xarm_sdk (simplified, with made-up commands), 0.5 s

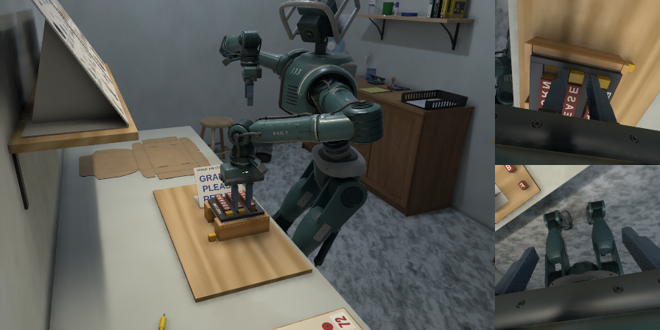R 272 -50 290, 0 0 -100, 0 -100 0, 110. L 326 429 104, 0 0 -100, 96 30 0, 27. Base. Camera 386 1398 628, -7 -92 -39, -100 7 1
right.set_servo_cartesian([272.4, -49.6, 290.0, -180.0, 0.0, 0.0])
right.set_gripper_position(850)
left.set_servo_cartesian([325.6, 429.3, 104.4, 179.8, 0.0, 107.2])
left.set_gripper_position(207)
base.move(0.0, 0.0, 0.0)

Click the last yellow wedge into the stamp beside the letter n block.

right.set_servo_cartesian([272.2, -49.8, 289.7, -180.0, 0.0, 0.0])
left.set_servo_cartesian([361.1, 444.1, 141.4, 180.0, 0.1, 69.4])
